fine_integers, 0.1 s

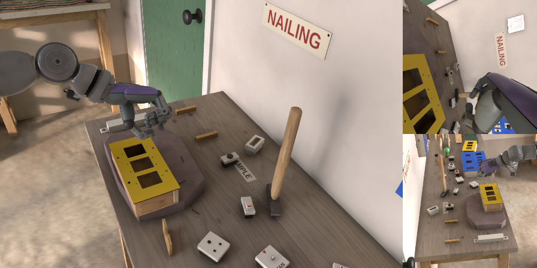R 714 -47 185, 24 -56 -79, 96 24 13, 0, tips 17 35 104, 19 61 104, 6 36 87, -9 32 78, -18 32 70. Base. Camera 543 -547 601, 37 69 -62, 89 -45 3
71441,-4661,18492,15976,19623,-3938,0,1742,3500,10421,1875,6117,10406,610,3648,8684,-853,3165,7840,-1833,3216,7032,0,0,0

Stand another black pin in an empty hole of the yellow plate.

70574,-3799,18238,17581,20378,-3035,0,1753,3506,10421,1830,6171,10432,600,3611,8718,-889,3089,7768,-1808,3239,7061,1,5,0
